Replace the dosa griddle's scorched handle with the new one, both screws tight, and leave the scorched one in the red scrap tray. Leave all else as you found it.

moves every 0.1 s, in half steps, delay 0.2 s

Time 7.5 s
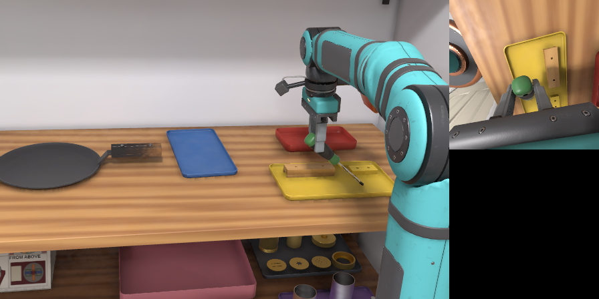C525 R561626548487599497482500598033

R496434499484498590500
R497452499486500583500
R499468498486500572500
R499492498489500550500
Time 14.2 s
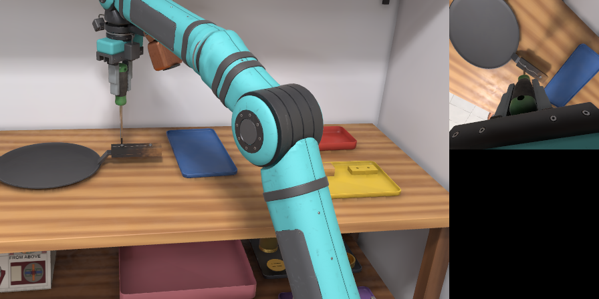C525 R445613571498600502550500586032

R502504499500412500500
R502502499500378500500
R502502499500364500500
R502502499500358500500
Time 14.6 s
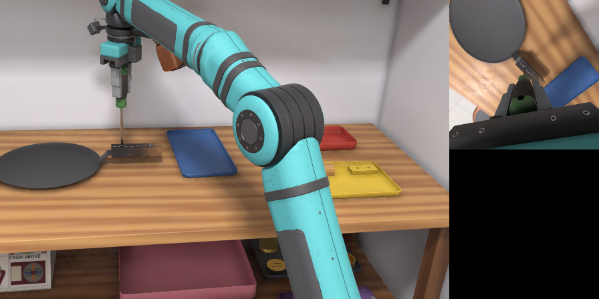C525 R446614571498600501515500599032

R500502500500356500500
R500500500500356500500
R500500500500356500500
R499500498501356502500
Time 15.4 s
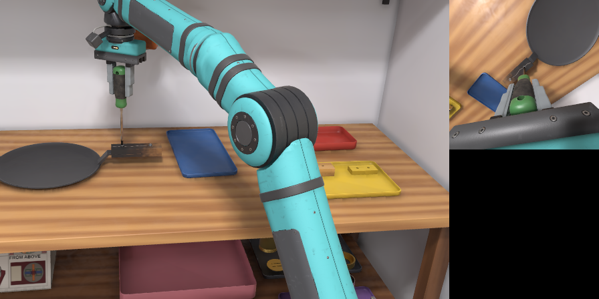C525 R445614571500600498401501512032

R499500498499356503500
R499500498499356503500
R499500498498356501500
R501500496501356502500
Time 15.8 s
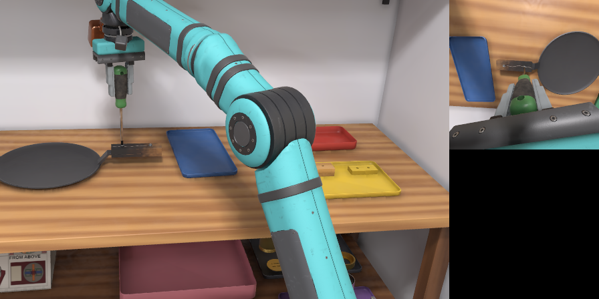C525 R445614571502600499429501429032

R501500496501356502500
R501500496499356503500
R501500497498356501500
R501500496500356500500
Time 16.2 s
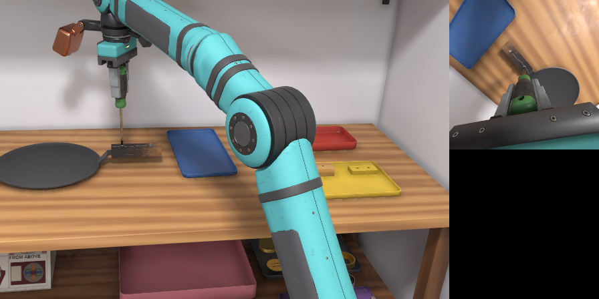C525 R445614571503600501502501400032

R501500496500356500500
R503500495500356500500
R501500497499356498500
R503500497499358498500
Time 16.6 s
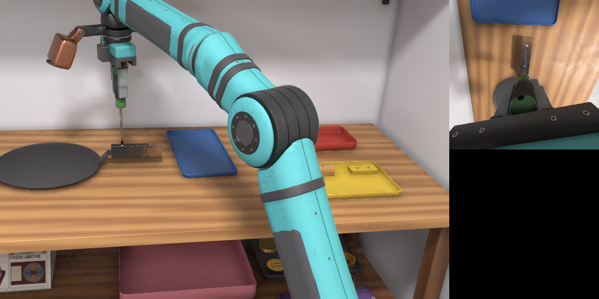C525 R445614571502600502567501426032

R503500497500358500500
R503500497500358500500
R504500499500388500500
R502500499499432498500
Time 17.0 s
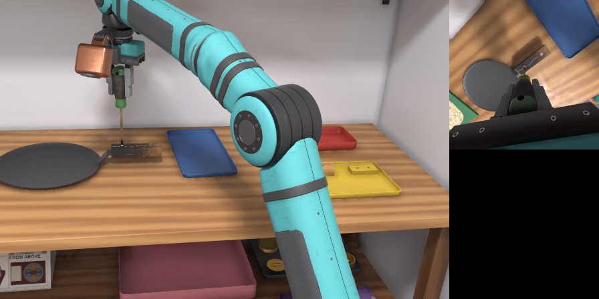C525 R445614571500600503600500496032

hold
R501500497500490500500
hold
hold
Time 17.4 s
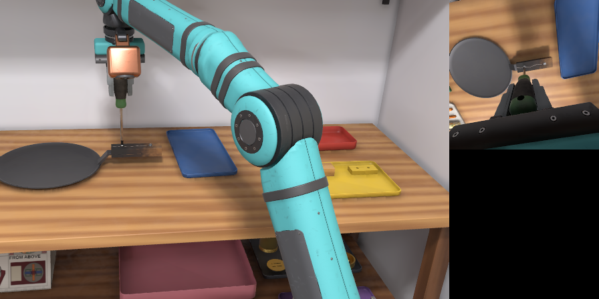C525 R445614571500600502597500526032

hold
R501488497
R501478497500508500500
R501478497500546500500
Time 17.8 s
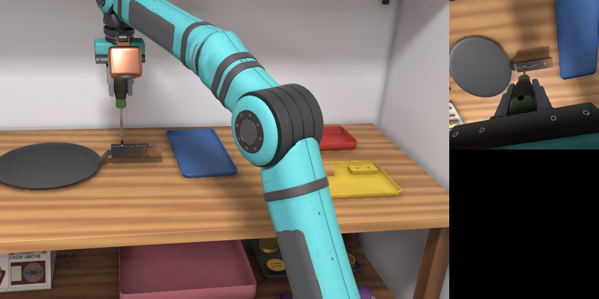C525 R445614571500600503597500526032

R501486497500590500500
R499496498500624500500
R500498500501638502500
R500496500501642502500
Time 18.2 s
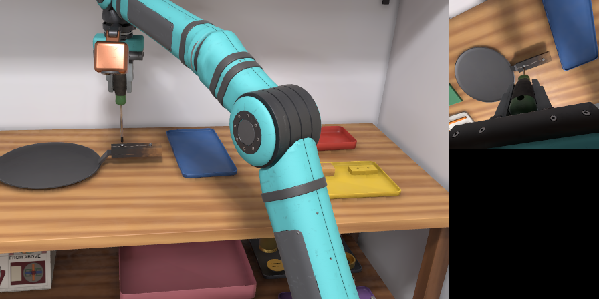C525 R445612571501600502599499488032

R502496499501642502500
R502496499501644502500
R502496499500644500500
R502496499500646500500
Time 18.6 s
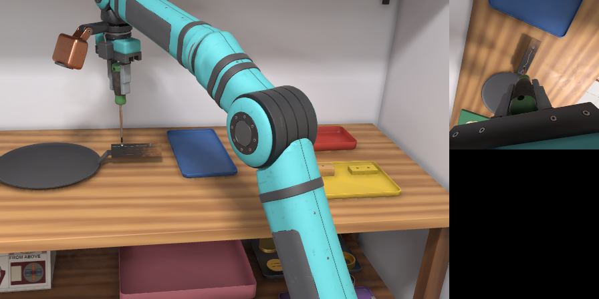C525 R445612571502600501552500414032

R502496499500646500500
R502496499503646501500
R504496499502644499500
R504496499502644499500
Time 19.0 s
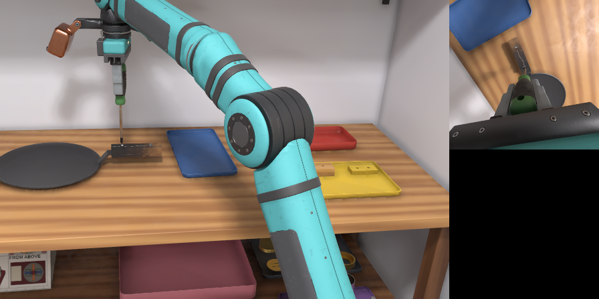C525 R445612571502600499473500404032

R504496499500646500500
R504496499500646500500
R504496499500644500500
R504496499502644499500
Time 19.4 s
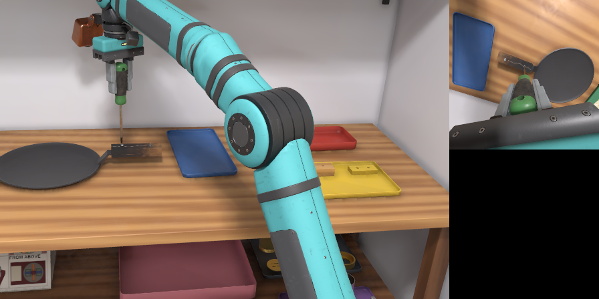C525 R445612571501600498416500445032

R503496497502644499500
R505496496502646499500
R505496496500646500500
R505496496500646500500
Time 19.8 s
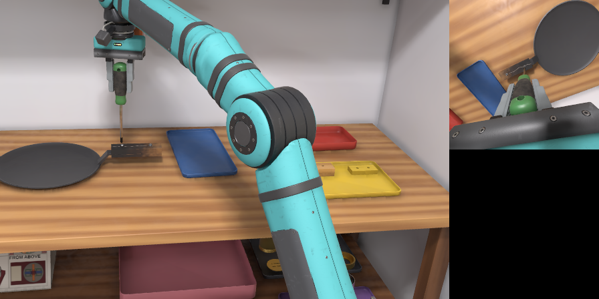C525 R445612571499600498403500523032

R503496497500644500500
R503500495500644500500
R501504496500642500500
R501508496500608500500
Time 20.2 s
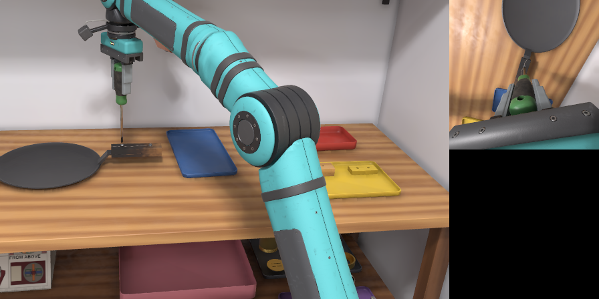C525 R446612571498600499450499586032

R501512497
R502510499500492500500
R502504499500428500500
R502502499500384500500
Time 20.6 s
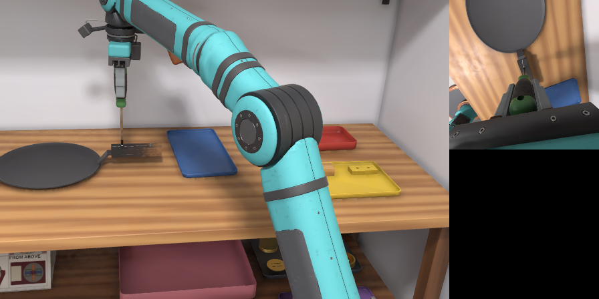C525 R445614571498600500486500599032

R502502499500364500500
R500502500500356500500
R500502500500354500500
R500502500500354500500
